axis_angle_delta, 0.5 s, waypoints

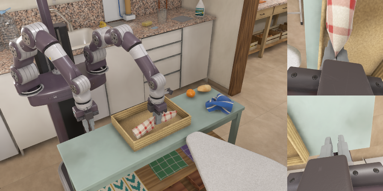R 462 -32 156, -1 0 -100, -2 -100 0, 15. L 535 284 95, -2 0 -100, -100 2 2, 8. Base. Camera 1292 -233 844, -72 43 -55, 54 84 -5

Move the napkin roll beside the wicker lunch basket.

right position: 0.0 0.0 0.0
left position: -0.9 1.7 -4.5; rotation: 0.04 -0.76 0.65 0.8; gripper: 0.4
base: 0.0 0.0 0.0
